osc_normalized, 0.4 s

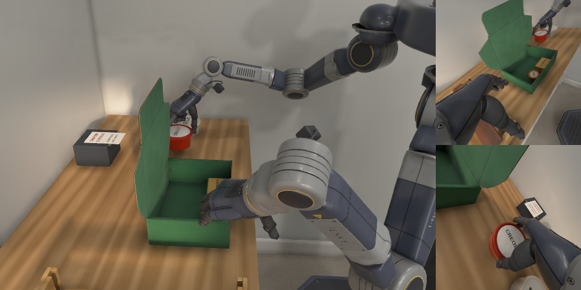R 617 -285 79, -1 0 -100, 86 51 -1, 96, tips 16 13 127, 24 130 110, 3 127 121, -9 33 68, -19 34 61. L 430 282 192, -17 -30 -94, -87 49 0, 96, tips 15 12 123, 21 -106 124, 4 -106 125, -13 -107 122, -28 -104 102. Base. Camera 458 761 608, 4 -87 -48, -100 -5 2

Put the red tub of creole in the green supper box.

[-0.177, 0.204, 0.345, 0.003, -0.001, 0.159, -0.78, 0.000, 0.000, 0.000, 0.000, 0.000, 0.000, 0.000, 0.000, 0.000, 0.000, 0.000, 0.000, 0.000, 0.000, 0.000, 0.000, 0.000, 0.000, 0.000, 0.000, 0.000, -1.00, 0.000, 0.000, 0.000, 0.000, 0.000, 0.000, 0.000, 0.000, 0.000, 0.000, 0.000, 0.000, 0.000, 0.000, 0.000, 0.000, 0.000, 0.000]
